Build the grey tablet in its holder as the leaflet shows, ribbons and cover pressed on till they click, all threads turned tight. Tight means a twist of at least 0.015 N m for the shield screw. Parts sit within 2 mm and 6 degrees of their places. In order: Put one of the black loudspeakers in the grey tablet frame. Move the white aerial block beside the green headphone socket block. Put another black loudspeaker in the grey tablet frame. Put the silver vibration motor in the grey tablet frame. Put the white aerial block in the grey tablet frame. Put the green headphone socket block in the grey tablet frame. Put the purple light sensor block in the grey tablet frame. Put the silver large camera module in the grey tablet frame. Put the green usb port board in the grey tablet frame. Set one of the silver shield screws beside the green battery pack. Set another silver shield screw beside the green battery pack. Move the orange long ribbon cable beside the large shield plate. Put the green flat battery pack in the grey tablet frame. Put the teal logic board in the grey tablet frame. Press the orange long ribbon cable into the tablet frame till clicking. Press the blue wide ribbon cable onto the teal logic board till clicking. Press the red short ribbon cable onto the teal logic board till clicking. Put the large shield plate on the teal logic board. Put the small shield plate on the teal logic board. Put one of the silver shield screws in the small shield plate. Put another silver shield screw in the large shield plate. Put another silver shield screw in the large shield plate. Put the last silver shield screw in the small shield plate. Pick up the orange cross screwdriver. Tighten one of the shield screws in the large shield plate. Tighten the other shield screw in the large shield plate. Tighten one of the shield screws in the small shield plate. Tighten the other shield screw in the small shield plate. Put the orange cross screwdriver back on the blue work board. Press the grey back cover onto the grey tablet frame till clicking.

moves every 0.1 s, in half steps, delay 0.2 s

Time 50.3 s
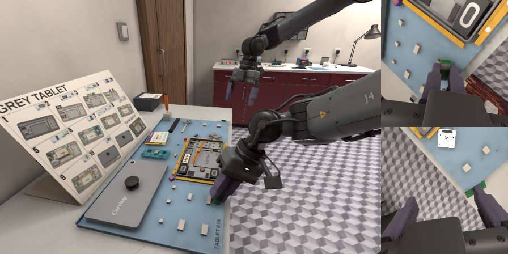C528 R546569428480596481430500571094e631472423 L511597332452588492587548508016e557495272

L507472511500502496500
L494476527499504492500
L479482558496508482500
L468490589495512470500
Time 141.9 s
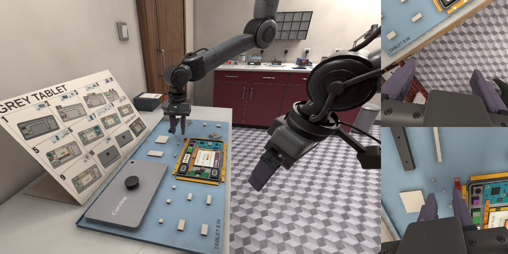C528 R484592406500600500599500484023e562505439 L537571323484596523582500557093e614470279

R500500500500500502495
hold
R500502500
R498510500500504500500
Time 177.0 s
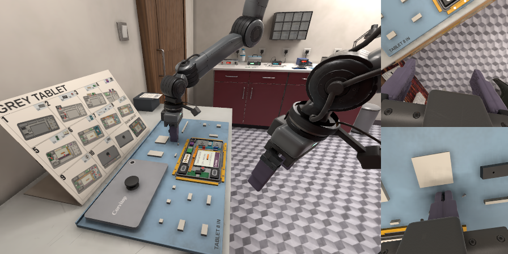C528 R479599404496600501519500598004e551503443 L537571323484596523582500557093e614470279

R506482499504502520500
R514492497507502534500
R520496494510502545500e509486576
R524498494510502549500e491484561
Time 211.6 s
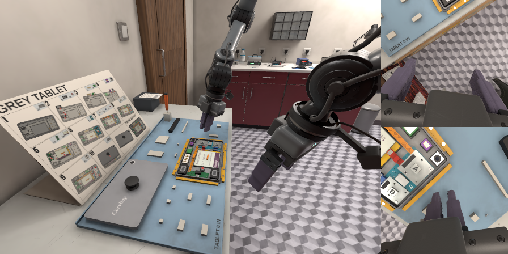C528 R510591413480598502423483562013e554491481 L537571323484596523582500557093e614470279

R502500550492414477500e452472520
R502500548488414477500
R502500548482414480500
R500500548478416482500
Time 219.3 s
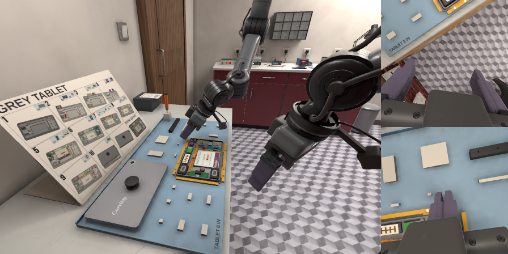C528 R488593402446583512522500598005e563503455 L537571323484596523582500557093e614470279

R566498476503506506500
R572496475503506506500
R572496473503508506500
R562502476501508506500
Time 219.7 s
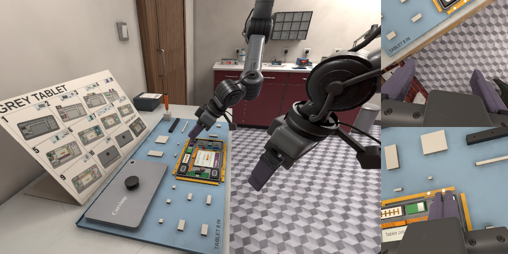C528 R498592398444581514525500597005e566503452 L537571323484596523582500557093e614470279

R552506479
R533508489502502502500
R518508494
R506506495
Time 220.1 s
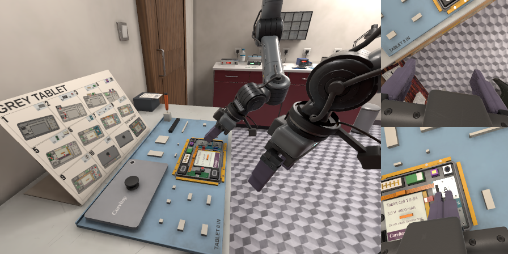C528 R512592393442579517530501595005e573504446 L537571323484596523582500557093e614470279

R502502500
hold
hold
R500504500500500504505
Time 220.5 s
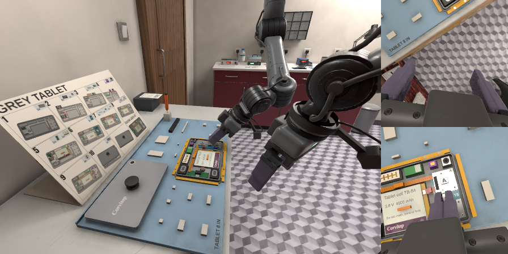C528 R515593392441579518530500595005e574504443 L537571323484596523582500557093e614470279

R500506500503502508500
hold
R502500498500500502500
R500500502
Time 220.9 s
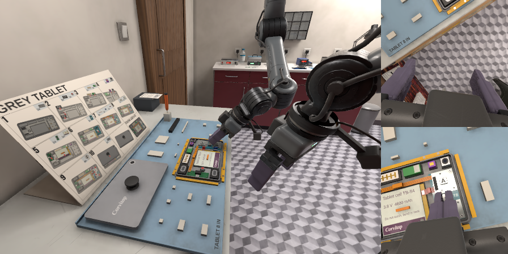C528 R515594393439577520531500595005e574504442 L537571323484596523582500557093e614470279

hold
hold
hold
R500502500
R500506500
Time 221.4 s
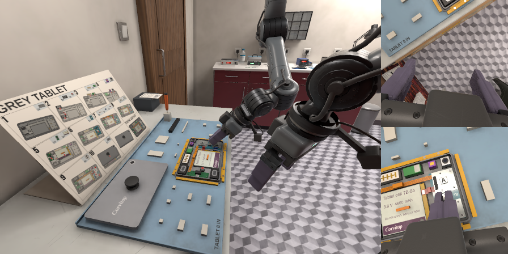C528 R515594392438576520531500595004e574504441 L537571323484596523582500557093e614470279

hold
hold
hold
hold
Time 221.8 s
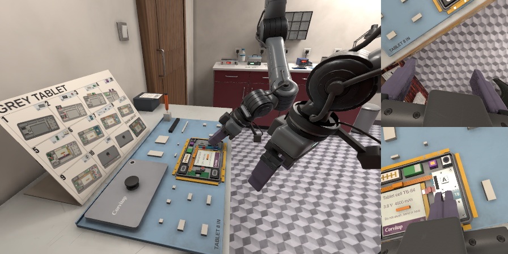C528 R515595392438576519531500595005e574504441 L537571323484596523582500557093e614470279

R498500500e492500501
R498498500
R496498500
hold
R500500500
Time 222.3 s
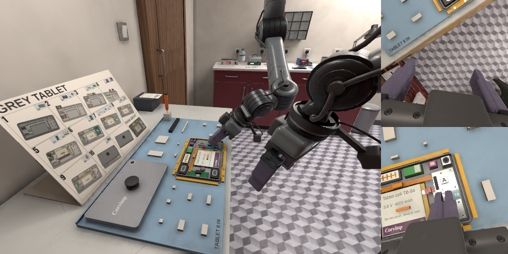C528 R514595392438576520531500595004e573504441 L537571323484596523582500557093e614470279

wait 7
R500500502
hold
hold
hold
hold
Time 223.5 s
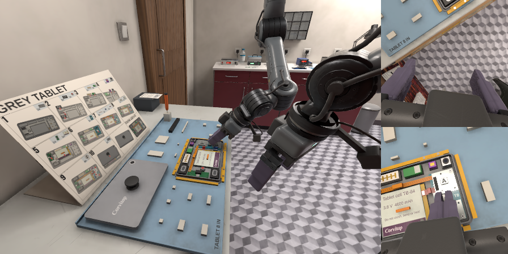C528 R514595393438576520531500595004e573504442 L537571323484596523582500557093e614470279

R502500498
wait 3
R498504500
R498506500
hold
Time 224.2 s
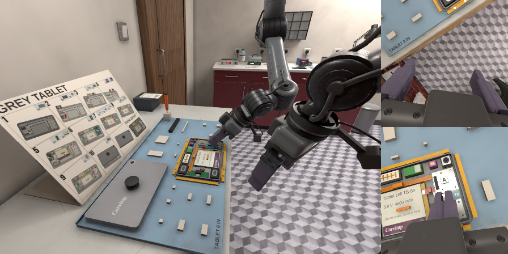C528 R515595392438576520531500595004e573504441 L537571323484596523582500557093e614470279

R500500500
hold
hold
R500498500
R500494500500498500500
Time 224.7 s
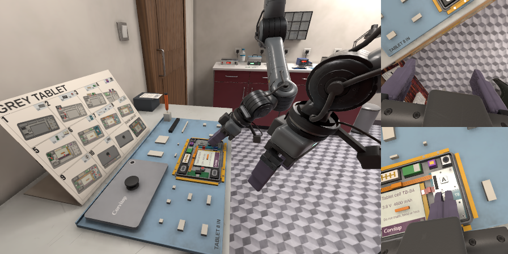C528 R514595392439576520531500595005e573504441 L537571323484596523582500557093e614470279

R500494498500484500500
R500498498500470502500
R500498496499452506500
R501496492499440510500e474486587
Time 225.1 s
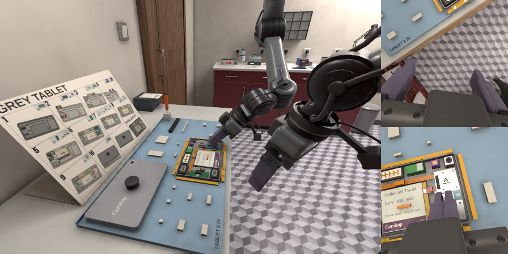C528 R514594392437576515523500597004e573504444 L537571323484596523582500557093e614470279

R504494496499446512500
R504496496499462510500
R504498496500480504500
hold
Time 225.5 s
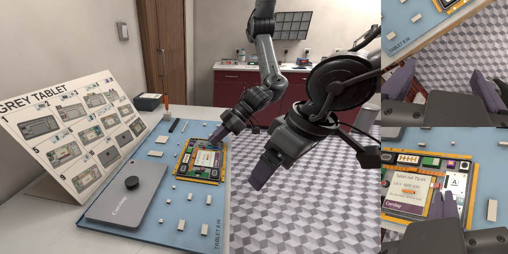C528 R515594391431571489484501599004e569502459 L537571323484596523582500557093e614470279

hold
hold
R500504502500500502500
R498508502
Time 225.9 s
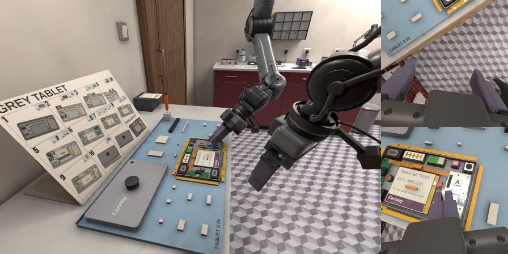C528 R515593391431571485479500598004e568501462 L537571323484596523582500557093e614470279

R500506502
hold
hold
hold
R500502500
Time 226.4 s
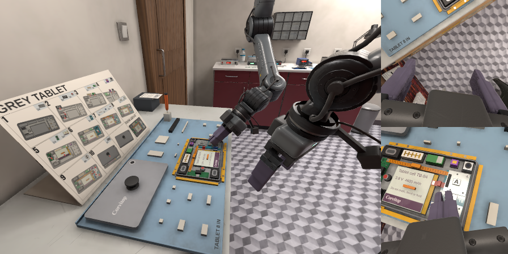C528 R515594391430570485479500598004e568501462 L537571323484596523582500557093e614470279

R500506500
hold
hold
hold
hold
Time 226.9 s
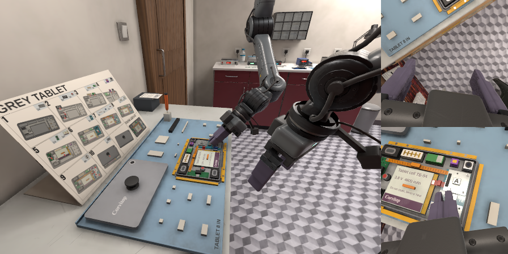C528 R515595391430570485479500598004e568501461 L537571323484596523582500557093e614470279

hold
R498502502
hold
R498502504500500500500
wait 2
R498488504500500500509
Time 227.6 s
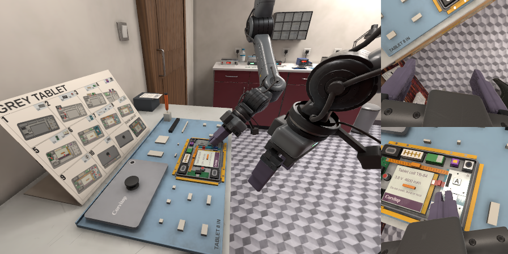C528 R515595391430570485479500598004e568501461 L537571323484596523582500557093e614470279

R500476504
R510472503
R516476503500500498500
R497488508503500488500
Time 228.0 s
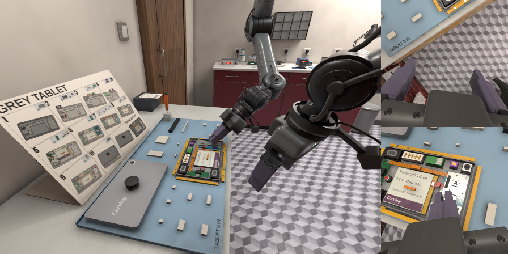C528 R515593392430570485479500598004e568500463 L537571323484596523582500557093e614470279

R465500517506500477500e464488529
R438504522507500467500
R428504527508500459500
R428502527508500457500
